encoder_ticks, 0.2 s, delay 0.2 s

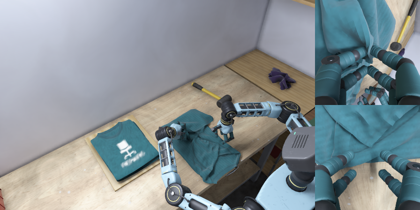R joints 86 35 -81 97 -92 97 -111, 479 -113 950, -1 1 -100, 99 -13 -1, 39, tips 19 -28 131, 19 28 131, -19 27 131, -19 -28 131. L joints 66 24 -54 62 -85 64 -36, 650 40 962, 25 -74 -62, 40 -51 76, 0, tips 19 9 129, 19 -6 128, -19 -5 127, -19 5 127. Torso joints 662. Base. Camera -28 610 2049, 61 -37 -71, -56 -83 -5
3021,2442,1128,3153,1000,3149,788,39,19,-28,131,19,28,131,-19,27,131,-19,-28,131,2799,2316,1436,2751,1079,2771,1636,0,19,9,129,19,-6,128,-19,-5,127,-19,5,127,662,0,0,2048

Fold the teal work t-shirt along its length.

3034,2496,1151,3145,1028,3157,921,38,19,-27,131,19,27,131,-19,27,132,-19,-28,131,2799,2316,1436,2751,1078,2771,1636,0,19,-9,119,19,20,111,-19,19,112,-19,-19,112,663,0,0,2048
